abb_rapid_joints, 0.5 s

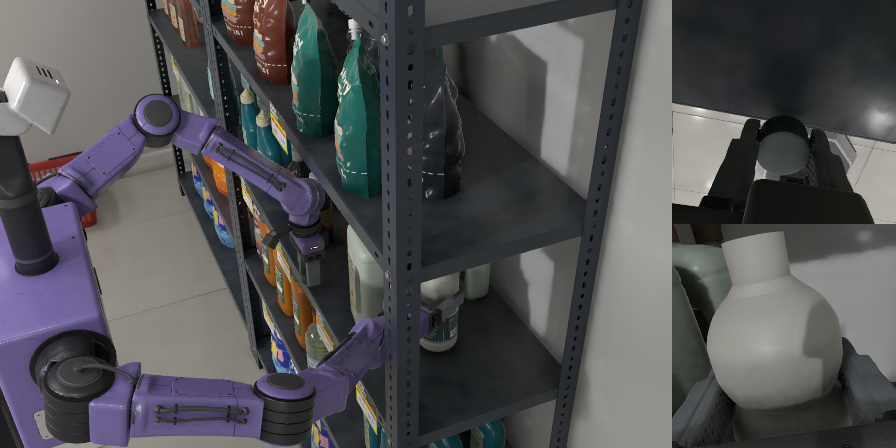R joints 79 22 72 68 -53 39 127, 762 -37 139, 92 40 0, 40 -92 0, 73. L joints 115 29 37 83 -41 -66 53, 574 230 45, 1 0 -100, 2 -100 0, 38. Torso joints 791. Camera 148 -1165 1213, 27 77 -58, 93 -36 -5
T_ROB_R: MoveAbsJ [79.4,21.9,72.3,68.0,-52.6,38.7,126.7], vmax, fine, tool0;
T_ROB_R: g_MoveTo 73.4;
T_ROB_L: MoveAbsJ [115.0,28.8,37.2,83.1,-40.7,-65.8,53.3], vmax, fine, tool0;
T_ROB_L: g_MoveTo 37.6;
Set_torso [790.8];

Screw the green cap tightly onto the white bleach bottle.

T_ROB_R: MoveAbsJ [81.6,35.0,69.4,92.5,-51.0,51.8,113.8], vmax, fine, tool0;
T_ROB_R: g_MoveTo 68.8;
T_ROB_L: MoveAbsJ [133.1,31.4,31.8,104.9,-39.2,-65.0,77.3], vmax, fine, tool0;
T_ROB_L: g_MoveTo 33.0;
